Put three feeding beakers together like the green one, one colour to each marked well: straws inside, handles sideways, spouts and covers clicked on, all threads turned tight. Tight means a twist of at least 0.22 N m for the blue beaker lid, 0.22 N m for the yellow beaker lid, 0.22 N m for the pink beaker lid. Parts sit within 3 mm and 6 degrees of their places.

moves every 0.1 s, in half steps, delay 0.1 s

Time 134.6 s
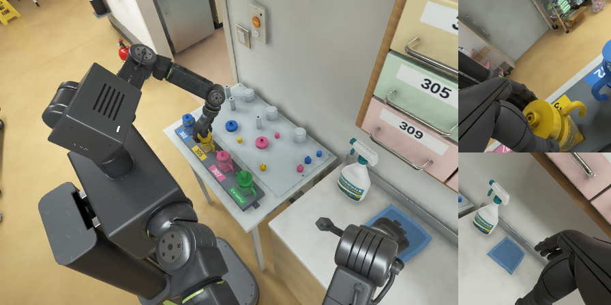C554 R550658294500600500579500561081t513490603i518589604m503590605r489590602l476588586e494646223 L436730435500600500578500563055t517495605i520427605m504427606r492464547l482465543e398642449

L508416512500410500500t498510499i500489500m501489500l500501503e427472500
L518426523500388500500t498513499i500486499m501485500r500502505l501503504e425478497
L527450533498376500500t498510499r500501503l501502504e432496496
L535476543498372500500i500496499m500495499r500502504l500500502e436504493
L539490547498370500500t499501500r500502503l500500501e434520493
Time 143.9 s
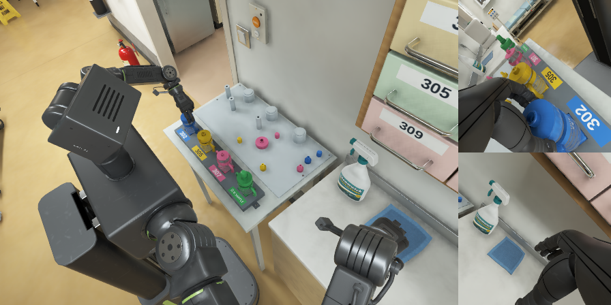C554 R549657294500600500579500561081t513490603i518589604m503590605r489590602l476588586e494646223 L414728463501600501449500586050t514492605i520429605m505429605r491464547l482465543e355650440

L498502500500558502500
L498500502500530502500
hold
hold
hold
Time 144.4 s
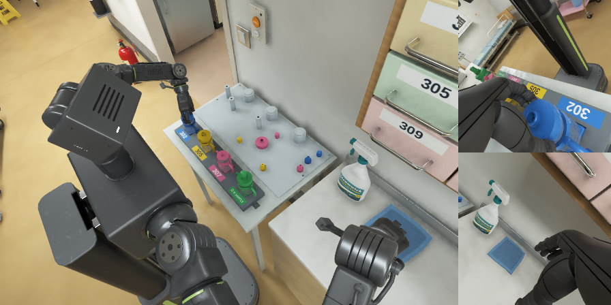C554 R550658294500600500579500561081t513490603i518589604m503590605r489590602l476588586e494646223 L415728463501600500480500598051t513493605i520429605m505429605r492464547l482465543e364651444

Lt499480497i499511499m500510498
Lt500491500i500505500m500504500
Lt500501500i500499500m500499500
L498500500500494500500i500499500m500499500
L498500500500466500500t500502500i500498500m500499500
L498498500500432500500t500502500i500498500m500498500
L496498497500400500500t500505500i500496500m500496500
L496498497500378500500m500496500r500500501l500501501
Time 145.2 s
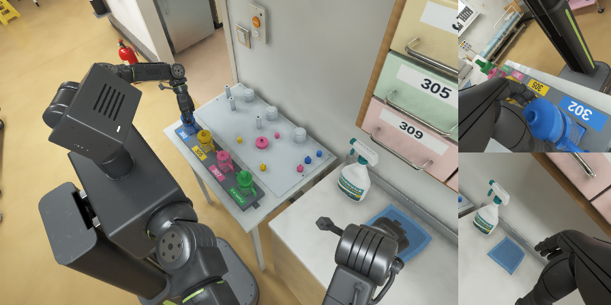C554 R550658294500600500579500561081t513490603i518589604m503590605r489590602l476588586e494646223 L415729463500600500466500594056t513495605i520426605m505427605r492464547l482465543e361650443

L496496497500366500500t500503500r500502505l500502504
L498496500500362500500r500501504l500501503
L498498500500362498500r500502504l501501505
L498498500500366498500m501500500r500501504
L498498498501386496500t500499500r500501504l501500503e457468468
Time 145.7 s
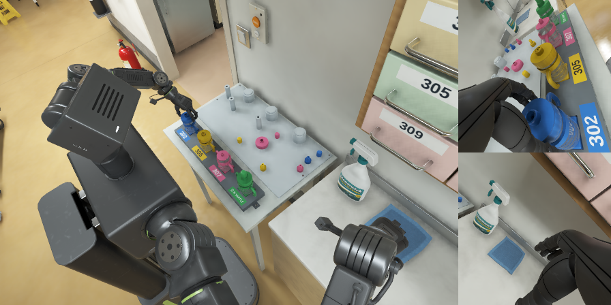C554 R549657294500600500579500561081t513490603i518589604m503590605r489590602l476588586e494646223 L414729464498600500405498532063t513499605i520423605m505423605r492466551l482467546e346643435

L501494496501408496500r500500503
L503494496501426496500l500500501
L503496494499436496500
L503498496499434496500
L503498496500426498500
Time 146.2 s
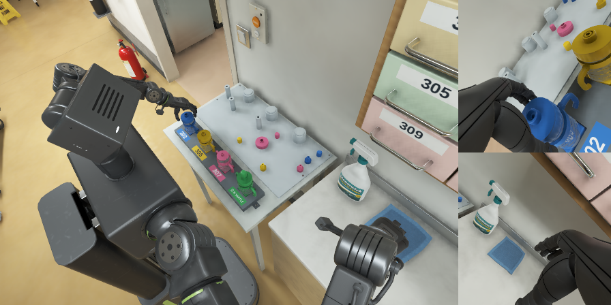C554 R549657294500600500579500561081t513490603i518589604m503590605r489590602l476588586e494646223 L414729463498600500406498466063t513498605i520423605m506423605r492466555l482467550e341638431

L500498500502416498500
L501496504504402499500
L501494504505386497500
L503494505505382497500
L502496502504398499500
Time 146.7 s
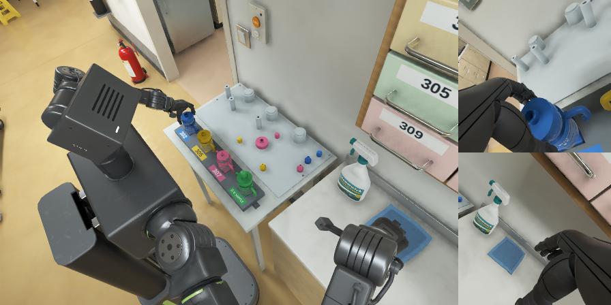C554 R549657294500600500579500561081t513490603i518589604m503590605r489590602l476588586e494646223 L414729463499600499441498419063t513498605i520423605m506423605r492466555l482467550e341641431

L500496502502426500500
hold
L498500500500482500500
L496500497500494500500
hold
